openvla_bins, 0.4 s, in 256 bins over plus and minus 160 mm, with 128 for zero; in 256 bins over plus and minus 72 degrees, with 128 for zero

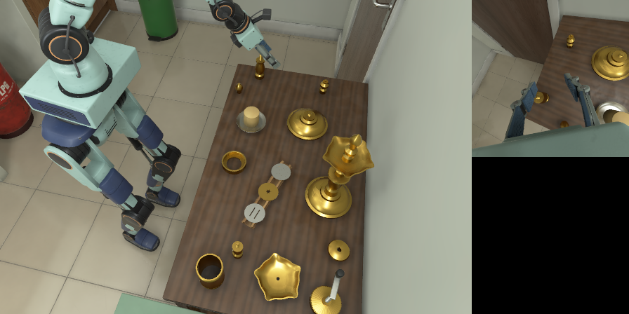R 116 -342 1168, 55 27 79, 33 80 -51, 69. Base. Camera 932, -1 -54 -84

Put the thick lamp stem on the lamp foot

108 111 141 128 125 123 128 128 128 128
